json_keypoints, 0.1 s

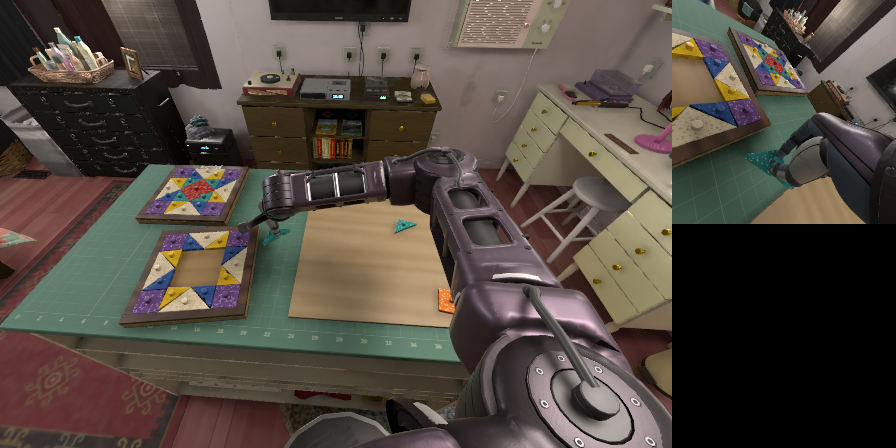R 556 -98 937, -1 -1 -100, 100 3 -1, 0, tips 13 29 104, 14 47 106, 6 36 61, -8 34 53, -18 33 49. Base. Head -28 48. Camera 115 -34 1417, 59 -32 -74, -47 -88 0
{"arm": {"points": [556.3, -97.1, 1057.4, 545.3, -98.5, 937.5, 565.7, -97.9, 937.3], "thumb": [13.0, 28.8, 104.3], "index": [14.0, 47.2, 105.6], "middle": [5.7, 36.5, 60.7], "ring": [-8.0, 33.5, 53.4], "little": [-17.7, 32.9, 48.8]}, "base": [0.0, 0.0, 0.000], "head": [-0.487, 0.836]}

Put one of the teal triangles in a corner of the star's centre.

{"arm": {"points": [576.7, -44.4, 1057.4, 566.7, -46.2, 937.5, 586.4, -43.3, 937.4], "thumb": [13.3, 31.3, 103.6], "index": [14.3, 44.6, 104.7], "middle": [5.7, 36.4, 61.1], "ring": [-8.0, 33.6, 53.2], "little": [-18.0, 33.0, 49.2]}}
